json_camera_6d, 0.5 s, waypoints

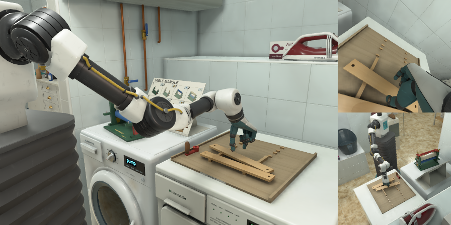R 275 136 973, -6 98 20, 84 -6 54, 31, tips 15 15 124, 15 78 125, 7 43 74, -10 40 66, -22 39 60. Base. Camera 1306, -2 -97 -26
{"arm": {"position": [0.275, 0.136, 0.973], "rotation": [-0.540, -0.204, 0.817, 0.839, -0.055, 0.541], "gripper": 0.031, "thumb": [0.015, 0.015, 0.124], "index": [0.015, 0.078, 0.125], "middle": [0.007, 0.043, 0.074], "ring": [-0.010, 0.040, 0.066], "little": [-0.022, 0.039, 0.060]}, "base": [0.000, 0.000, 0.000]}

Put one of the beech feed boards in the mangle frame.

{"arm": {"position": [0.275, 0.171, 0.981], "rotation": [-0.539, -0.204, 0.817, 0.840, -0.058, 0.540], "gripper": 0.031, "thumb": [0.015, 0.015, 0.124], "index": [0.015, 0.079, 0.125], "middle": [0.006, 0.043, 0.073], "ring": [-0.010, 0.040, 0.066], "little": [-0.021, 0.039, 0.060]}, "base": [0.000, 0.000, -0.001]}
